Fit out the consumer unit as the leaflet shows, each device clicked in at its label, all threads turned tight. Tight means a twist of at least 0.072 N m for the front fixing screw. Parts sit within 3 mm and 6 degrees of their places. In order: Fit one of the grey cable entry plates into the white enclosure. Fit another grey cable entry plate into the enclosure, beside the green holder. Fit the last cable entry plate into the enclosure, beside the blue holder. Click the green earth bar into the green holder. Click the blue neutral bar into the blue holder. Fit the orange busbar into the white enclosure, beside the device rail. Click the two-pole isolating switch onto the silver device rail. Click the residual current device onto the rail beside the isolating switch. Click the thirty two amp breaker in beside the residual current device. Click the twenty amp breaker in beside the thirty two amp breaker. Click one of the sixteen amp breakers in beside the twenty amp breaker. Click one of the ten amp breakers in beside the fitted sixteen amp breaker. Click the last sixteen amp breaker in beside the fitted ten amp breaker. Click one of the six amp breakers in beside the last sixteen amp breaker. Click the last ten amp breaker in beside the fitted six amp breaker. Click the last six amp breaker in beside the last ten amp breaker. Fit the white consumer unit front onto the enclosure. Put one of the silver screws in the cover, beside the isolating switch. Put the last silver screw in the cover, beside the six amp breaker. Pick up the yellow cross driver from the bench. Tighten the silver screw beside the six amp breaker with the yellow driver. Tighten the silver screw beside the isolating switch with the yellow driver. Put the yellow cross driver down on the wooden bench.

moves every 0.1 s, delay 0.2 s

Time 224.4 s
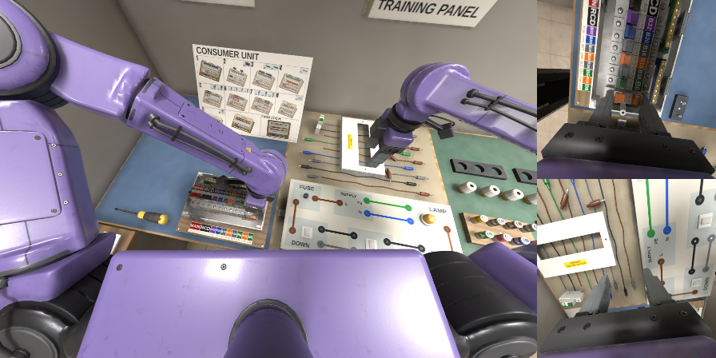C564 R578612323500600500481500402057e633555260 L491636296480598504520500598044e437529299 E500564

L500507500
L500506500500499500500
L500508500
L500510500
L500512500
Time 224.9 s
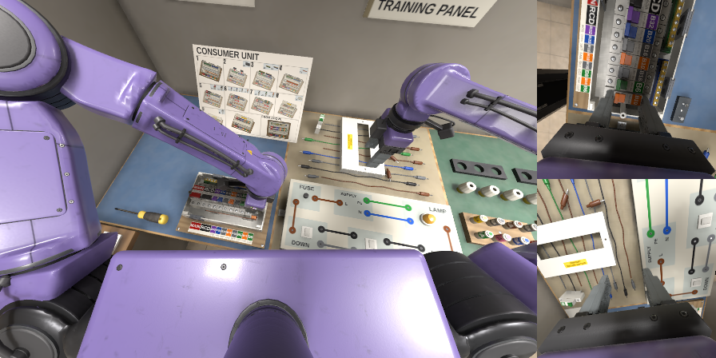C564 R578612324500600500481500402057e633555261 L491637297479598504519500598044e438529300 E500564

L500514500
L500500501500500500500
hold
hold
hold
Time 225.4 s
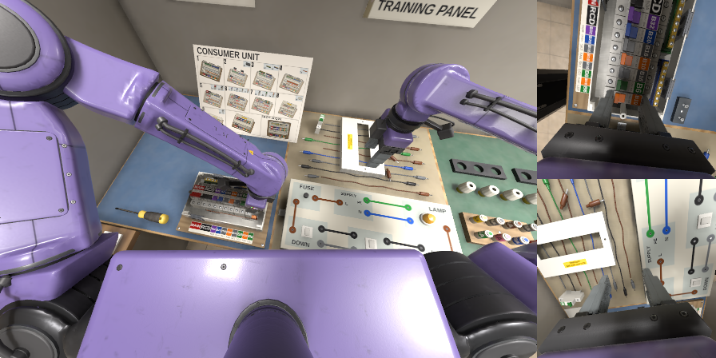C564 R578612324500600500481500402057e633555261 L490637296479598504519500598044e439529300 E500564

hold
hold
L502499500500500500500
L502498500
hold
hold
